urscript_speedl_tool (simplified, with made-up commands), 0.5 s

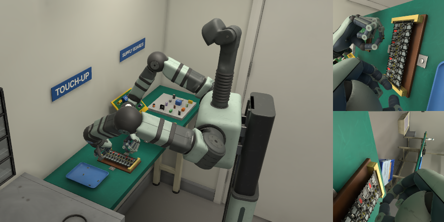R -95 998 1345, -39 77 -51, 80 0 -61, 0, tips 14 32 90, 16 44 92, 6 37 58, -8 35 51. L -206 973 1283, -34 92 21, -66 -7 -75, 4, tips 14 -27 91, 15 -51 92, 5 -37 62, -8 -34 55. Base. Camera 1049, 4 49 87, 100 -8 0

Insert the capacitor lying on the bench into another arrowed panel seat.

right: speedl(in_tool([-0.013, 0.000, 0.036, -0.28, -0.47, -0.28]), a=5)
right: rq_move(255)
right: set_thumb([0.000, 0.000, 0.000])
right: set_index([0.000, 0.000, 0.000])
right: set_middle([0.000, 0.000, 0.000])
right: set_ring([0.000, 0.000, 0.000])
left: speedl(in_tool([0.000, 0.000, 0.000, 0.00, 0.00, 0.00]), a=5)
left: rq_move(242)
left: set_thumb([0.000, 0.000, 0.000])
left: set_index([0.000, 0.000, 0.000])
left: set_middle([0.000, 0.000, 0.000])
left: set_ring([0.000, 0.000, 0.000])
set_base([0.000, 0.000, 0.000])
